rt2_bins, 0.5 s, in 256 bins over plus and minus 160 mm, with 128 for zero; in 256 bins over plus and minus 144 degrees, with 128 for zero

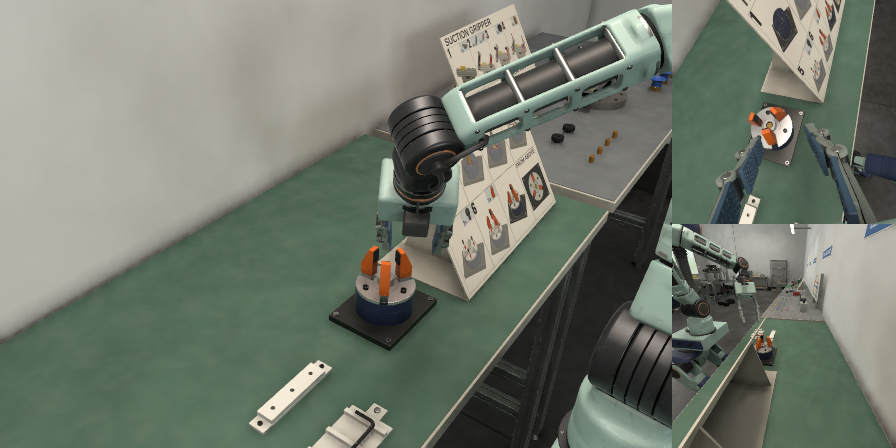R 380 -66 1049, 28 -47 -84, -86 -50 -1, 60. Base. Camera -5 614 1573, 51 -67 -54, -79 -61 0

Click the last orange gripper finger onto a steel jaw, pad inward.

0 116 130 137 128 128 128 144 128 128 128
